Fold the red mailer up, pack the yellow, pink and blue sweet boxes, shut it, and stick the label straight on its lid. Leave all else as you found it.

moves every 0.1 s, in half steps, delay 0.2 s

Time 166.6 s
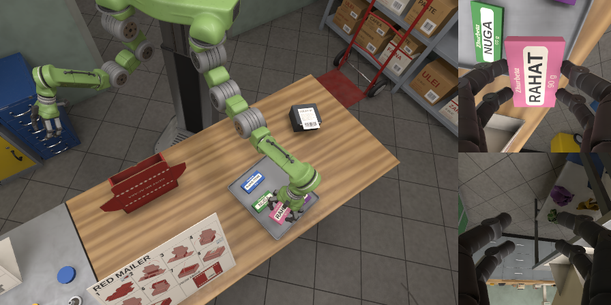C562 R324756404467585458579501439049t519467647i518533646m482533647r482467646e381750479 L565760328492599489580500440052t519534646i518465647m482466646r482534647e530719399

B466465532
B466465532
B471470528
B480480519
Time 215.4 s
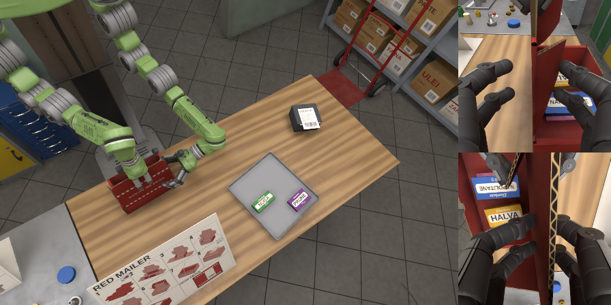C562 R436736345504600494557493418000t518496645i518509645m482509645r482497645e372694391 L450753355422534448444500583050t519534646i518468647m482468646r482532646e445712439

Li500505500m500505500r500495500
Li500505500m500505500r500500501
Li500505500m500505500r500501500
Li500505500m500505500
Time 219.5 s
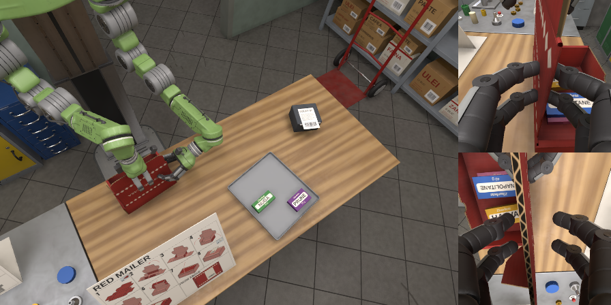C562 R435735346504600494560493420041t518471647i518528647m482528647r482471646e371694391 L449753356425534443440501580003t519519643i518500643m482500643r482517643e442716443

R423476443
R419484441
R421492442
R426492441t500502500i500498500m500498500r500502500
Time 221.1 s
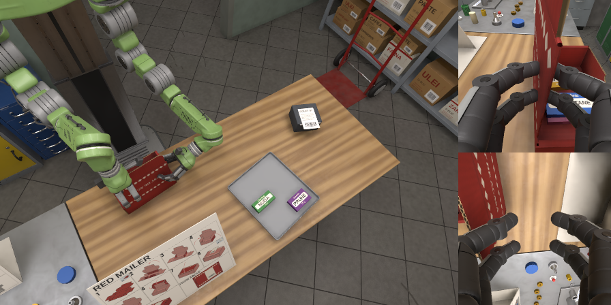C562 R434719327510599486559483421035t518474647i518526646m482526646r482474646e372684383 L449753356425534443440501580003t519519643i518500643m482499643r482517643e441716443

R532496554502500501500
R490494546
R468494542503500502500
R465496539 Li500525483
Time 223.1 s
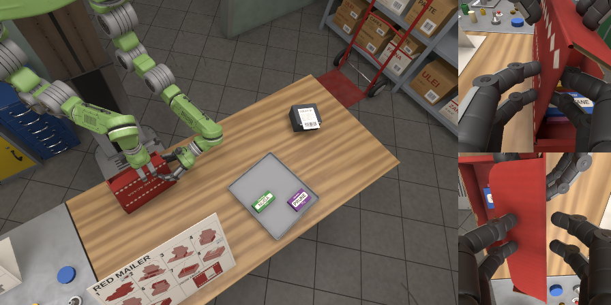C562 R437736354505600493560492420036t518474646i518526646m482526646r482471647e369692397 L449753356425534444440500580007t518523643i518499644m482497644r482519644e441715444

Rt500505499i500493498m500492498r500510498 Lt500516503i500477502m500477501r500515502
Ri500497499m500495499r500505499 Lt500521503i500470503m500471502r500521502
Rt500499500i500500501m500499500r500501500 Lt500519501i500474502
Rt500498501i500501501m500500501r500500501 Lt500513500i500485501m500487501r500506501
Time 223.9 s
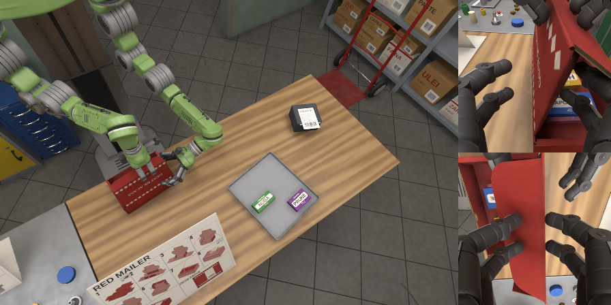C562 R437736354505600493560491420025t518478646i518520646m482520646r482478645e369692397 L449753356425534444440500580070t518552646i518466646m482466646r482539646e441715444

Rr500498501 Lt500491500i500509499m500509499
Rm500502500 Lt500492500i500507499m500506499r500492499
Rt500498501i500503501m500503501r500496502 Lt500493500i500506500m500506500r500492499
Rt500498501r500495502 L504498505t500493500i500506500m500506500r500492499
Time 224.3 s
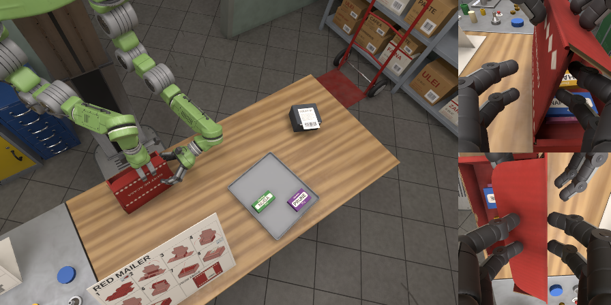C562 R437736354505600493560491420030t518476646i518523646m482523646r482478645e369692397 L449753356425534444440500580052t518543646i518475645m482475645r482533646e441715444

Rm500502500r500495501 L531498525504500493500t500494500i500506500m500506500r500492499
L563498543510498488500t500493499i500507499m500507499r500491499
Rr500497501 L570506531513494484500t500493499i500507499m500507499r500492499
R499502502 L562518504513488484500t500501501i500481502m500482502r500512502
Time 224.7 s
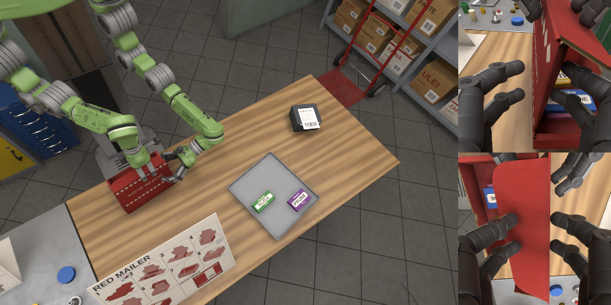C562 R437736354505600493560491420035t518474647i518525647m482526647r482474647e369692397 L452753359426536444440500580037t518536646i518482645m482482645r482526645e442715445

L551530469515482484500t500504501r500514502
L543538440516476482500
Rr500501500 L531544430515474484500
Rr500501500 L517546430513478484500m500497500
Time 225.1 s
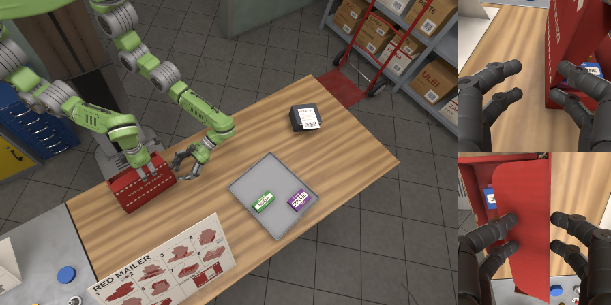C562 R437736355505600493560491420035t518474647i518525647m482526646r482472647e369692397 L467757360435550443434499575044t518533647i518473646m482473646r482530646e448713443

L485548435508486488500
Rr500502500 L452550441504492493500
L434550443
Rt500499500 L434546448
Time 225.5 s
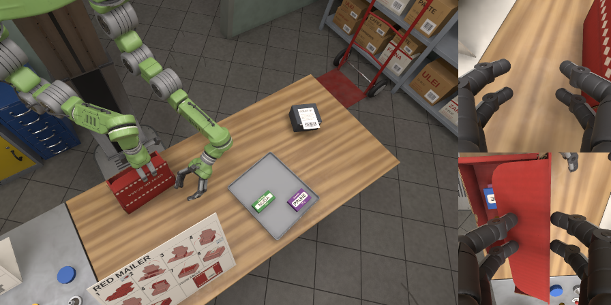C562 R437736354505600493560492420035t518474647i518525647m482526646r482472647e369692397 L471767345448561440424499565053t518535646i518465647m482466646r482534647e448715436

Rr500502499 L456530469
L480512490
Rr500503500e513544491 Le491534506
hold
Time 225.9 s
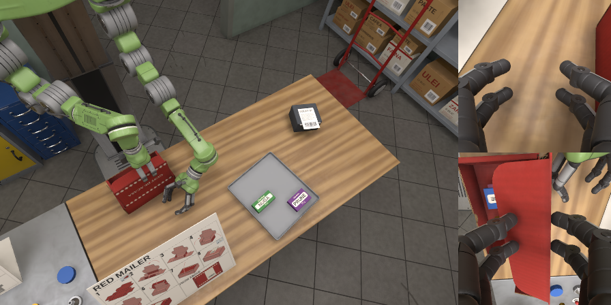C562 R437736354505600493560492420036t518474647i518526647m482526646r482473647e369692397 L459777335450562439423500564053t518535646i518465647m482466646r482535647e443719431

Rm500499500r500503500
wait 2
Rt500501500m500498500r500503500
L499498502
L500498500
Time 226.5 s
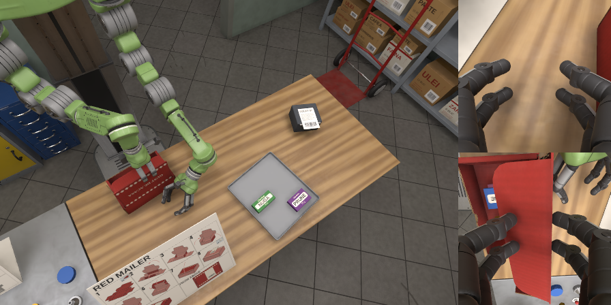C562 R437736354505600493560492420036t518474647i518526647m482527647r482473647e370697396 L459777335450562439423500563053t518535646i518465647m482466646r482535647e443720432

Rr500504500
hold
Rm500498500
hold
R490508508 L491502499500498500500
R479516522500498500500 L481510497500496500500
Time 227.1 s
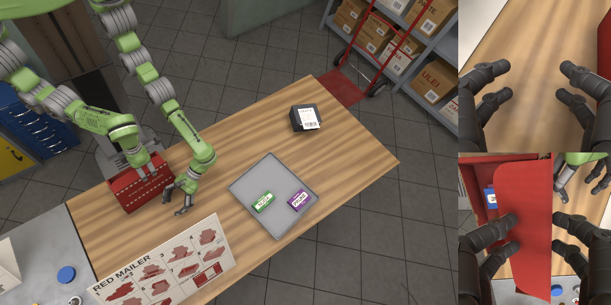C562 R437736354505600493560492420036t518474647i518526647m482527647r482473647e370697396 L459777335450562439423500563053t518535646i518465647m482466646r482535647e443720431

R471524534498496499500m500497499r500504500 L473514497
R467530536498496496500 L474510500500498500500
R467534536494498494500 L481504504
R470536535490500494500 L485502509500498500500
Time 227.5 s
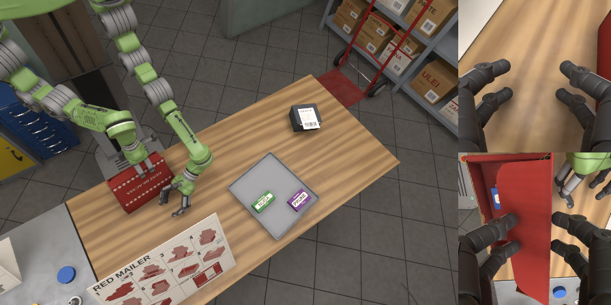C562 R433739359506600492561490422036t518474647i518526647m482526647r482474647e366700399 L455780334451562438421500562053t518535646i518465647m482466646r482535647e441722432

R471538534487500491500t500499500 L489500510
R472540532486500489500r500503499
R472546532483500486500
R474546529479500484500
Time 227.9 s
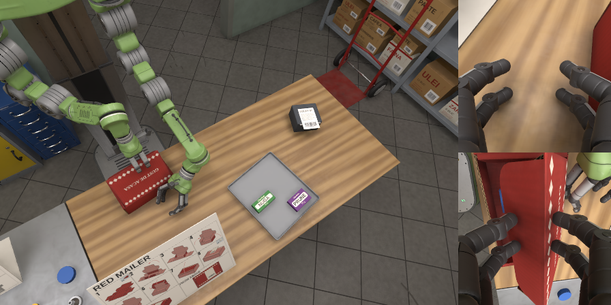C562 R427745367512598484561480423037t518473647i518527647m482527646r482474647e356709407 L453780335452562438421500561053t518535646i518465647m482466646r482535647e438724435

R477544525479500484500i500498499
R483536520483500486500t500502499
R487532513486500489500
R488530511491500492500t500503499m500497500
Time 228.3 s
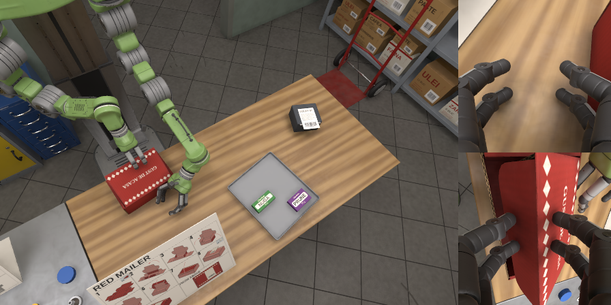C562 R423754372523592470557462427039t518472647i518527647m482526646r482473647e342721416 L453780335452562438421500561053t518535646i518465647m482466646r482535647e438724435

R490528512r500505499
R488526511501500503500t500503500i500497500
R487524513507500507500r500505498
R486522515514500511500
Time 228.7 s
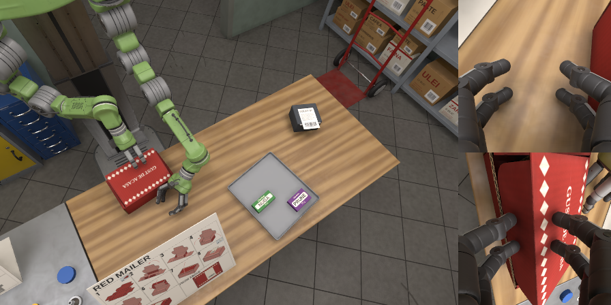C562 R421759375528589465555455430038t518473646i518527646m482527646r482474647e335727420 L453780335452562438421500561053t518535646i518465647m482466646r482535647e438724435

R487520516514500511500t500499500m500496500r500499500
R490522512513500509500r500497501
R492524509512500508500r500496501
R494518506i500499500
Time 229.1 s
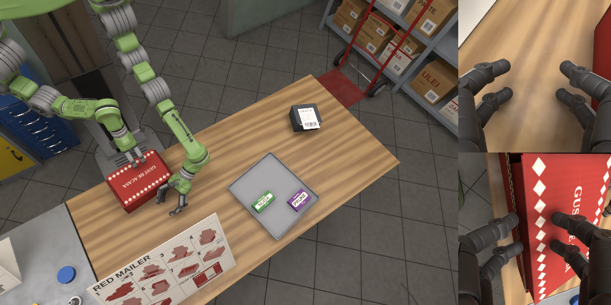C562 R419764378521594473558466426035t518475646i518526647m482526647r482477645e335726420 L453780335452562438421500561053t518535646i518465647m482466646r482535647e438724435

Ri500501500e519548493
R496502502502500501500
hold
Ri500501500
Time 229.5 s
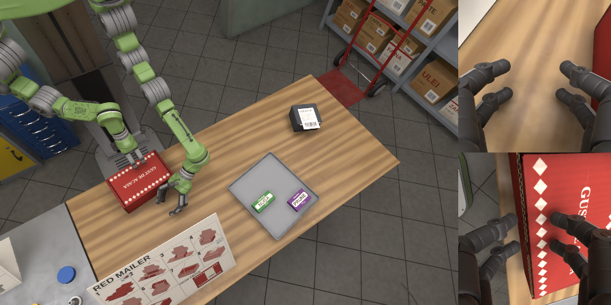C562 R418767378518595477559470425034t518474646i518525646m482526647r482474646e336726419 L453780335452562438421500561053t518535646i518465647m482466646r482535647e438724435

hold
R496504502500498500500m500498499
R494510501502498501500
R494514501502498501500
R494514501502496501500
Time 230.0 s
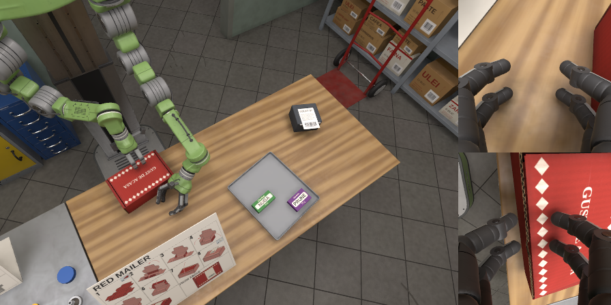C562 R417768379518596477560471425036t518474646i518526646m482525647r482474646e336726419 L453780335452562438421500561053t518535646i518465647m482466646r482535647e438724435

hold
R497502501
hold
Rm500499500
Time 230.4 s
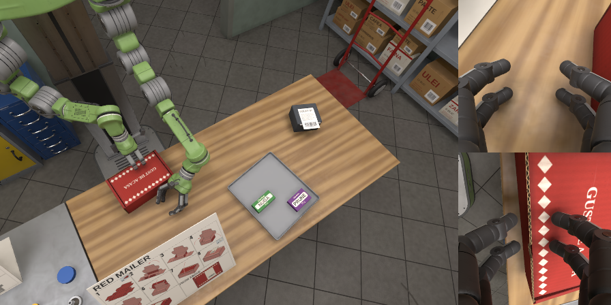C562 R417769379518596478561472426036t518474646i518526646m482525646r482474646e335727419 L453780335452562438421500561053t518535646i518465647m482466646r482535647e438724435

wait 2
R489484495 L513484506500498500500
R483466489 L529466514500496500500
R483456486m500501500 L538452529498496499500
R480456487 L543446544
R480456487 L543442551
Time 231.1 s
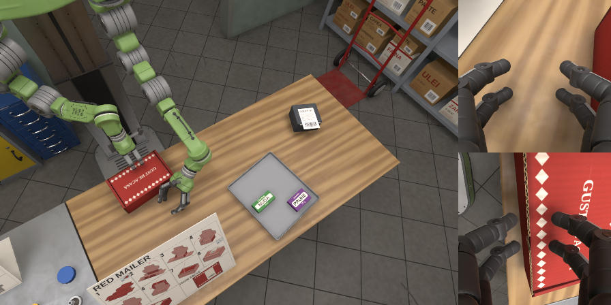C562 R415766377518596479561472426036t518474646i518526646m482525646r482474646e335725419 L456777336453562437420500560053t518535646i518465647m482466646r482535647e439723436

R482460488 L544442550
R488474492 L544444550
L542446546
Re524544489 L525466528
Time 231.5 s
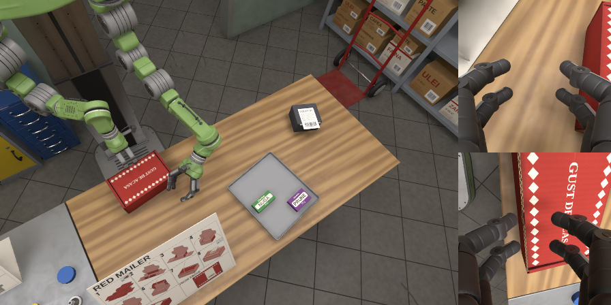C562 R411757374518596479561472426036t518474646i518526646m482526646r482474646e334722419 L466765346454561436419501559053t518535646i518465647m482466646r482535647e441719442

L507488512
hold
L497498501
hold
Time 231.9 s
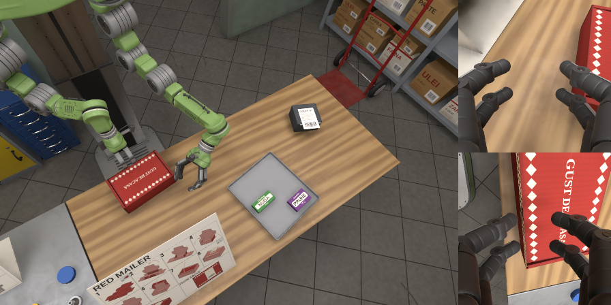C562 R411756374518596479561472426036t518474646i518526646m482526646r482474646e334722419 L472758353454561436419500559053t518535646i518465647m482466646r482535647e443716444

Re521544490
R499500502
R501502503
hold
Re521544490
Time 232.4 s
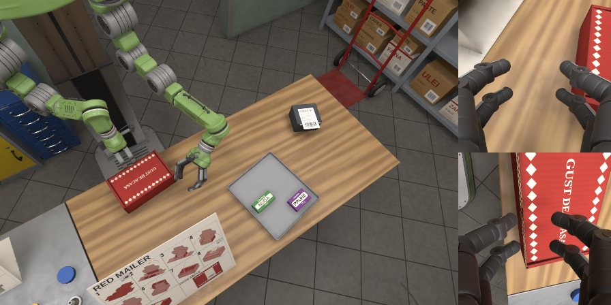C562 R411756374518596479561472426036t518474646i518526646m482526646r482474646e334722419 L472758353453562436419500559053t518535646i518465647m482466646r482535647e443716444

R497498501
hold
E507498
E526493
E555486
E587477
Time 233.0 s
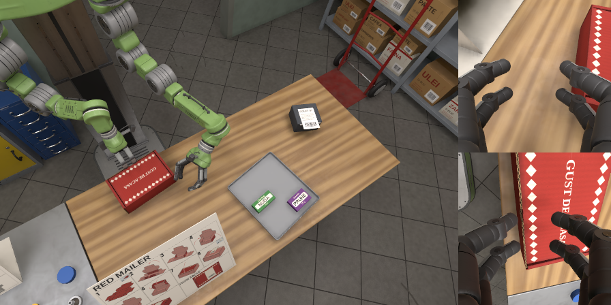C562 R411756374518596479561472426036t518474646i518526646m482526646r482474646e334722418 L472758353453562436419500559053t518535646i518465647m482466646r482535647e443716444

E617470
E639464
E651461
E653460
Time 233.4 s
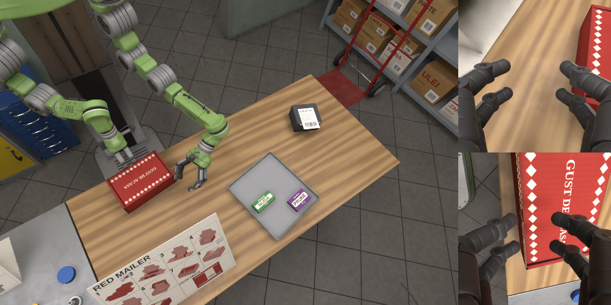C562 R411756374518596479561472426036t518474646i518526646m482526646r482474646e334722418 L472758353453562436419500559053t518535646i518465647m482466646r482535647e443716444

E645462
E628467
E601474
E567483
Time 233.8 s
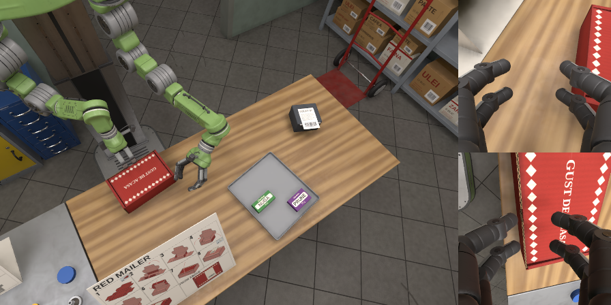C562 R411756374518596479561472426036t518474646i518526646m482526646r482474646e334722418 L472758353453562436419500559053t518535646i518465647m482466646r482535647e443716444

hold
hold
hold
hold
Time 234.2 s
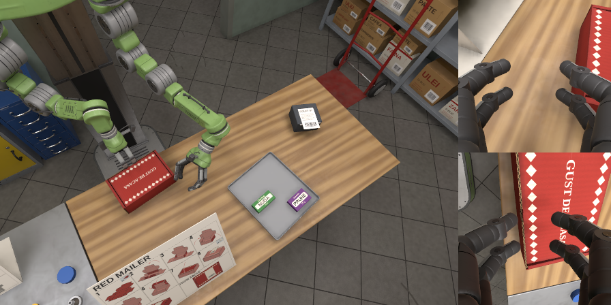C562 R411756374518596479561472426036t518474646i518526646m482526646r482474646e334722418 L472758353453562436419500559053t518535646i518465647m482466646r482535647e443716444

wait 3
E494502
E473508
E443517
E409526
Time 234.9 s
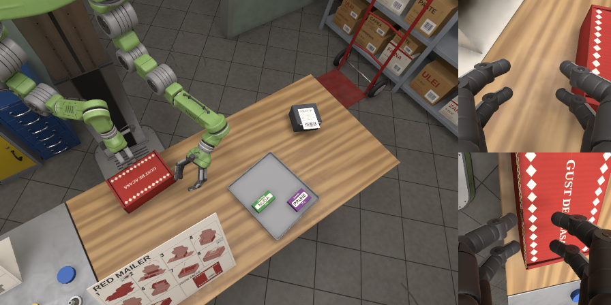C562 R411756374518596479561472426036t518474646i518526646m482526646r482474646e334722418 L472758353453562436419500559053t518535646i518465647m482466646r482535647e443716444

E381535
E361540
E353543
E356542
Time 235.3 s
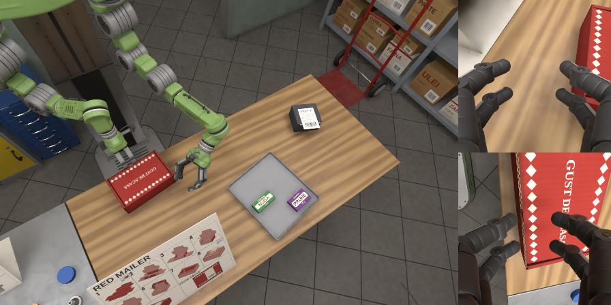C562 R411756374518596479561472426036t518474646i518526646m482526646r482474646e334722418 L472758353453561436419500559053t518535646i518465647m482466646r482535647e443716444

E371538
E396530
E430520
hold
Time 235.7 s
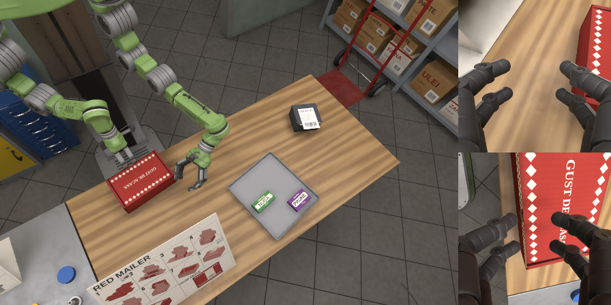C562 R411756374518596479561472426036t518474646i518526646m482526646r482474646e334722418 L472758353453562436419500559053t518535646i518465647m482466646r482535647e443716444

hold
hold
hold
hold
